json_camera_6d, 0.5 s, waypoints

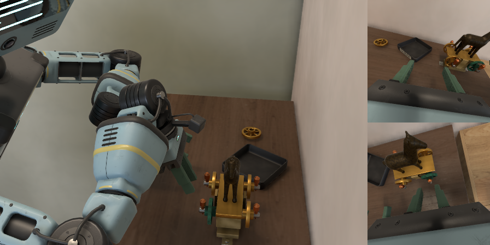R 12 123 1001, 43 80 42, -13 51 -85, 30. L 2 59 1177, 90 42 11, -14 51 -85, 72. Base. Camera 761, 0 -86 -51
{"right": {"position": [0.012, 0.123, 1.001], "rotation": [0.896, -0.310, -0.319, -0.126, 0.512, -0.850], "gripper": 0.030}, "left": {"position": [0.002, 0.059, 1.177], "rotation": [0.414, -0.747, -0.521, -0.137, 0.514, -0.847], "gripper": 0.072}, "base": [0.000, 0.000, 0.000]}

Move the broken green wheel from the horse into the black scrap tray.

{"right": {"position": [0.034, 0.168, 1.020], "rotation": [0.895, -0.304, -0.326, -0.136, 0.509, -0.850], "gripper": 0.030}, "left": {"position": [0.002, 0.059, 1.176], "rotation": [0.414, -0.747, -0.521, -0.137, 0.514, -0.846], "gripper": 0.072}, "base": [0.000, 0.000, 0.000]}
